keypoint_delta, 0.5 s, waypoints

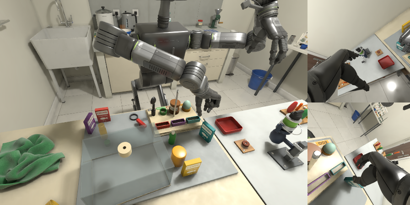R 226 425 463, 11 98 -15, 79 0 61, 32, tips 15 22 125, 24 70 125, 7 69 126, -10 40 66, -21 39 60. L 445 224 585, 0 100 0, -31 0 95, 96, tips 15 12 123, 21 -106 124, 4 -106 125, -13 -107 122, -28 -104 102. Base. Camera 550, 2 64 77, 100 -2 0

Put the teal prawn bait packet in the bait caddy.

R508511467505496490505496474t500502500i499500500m499500500r499500500l500500500 L500500500 B500500500
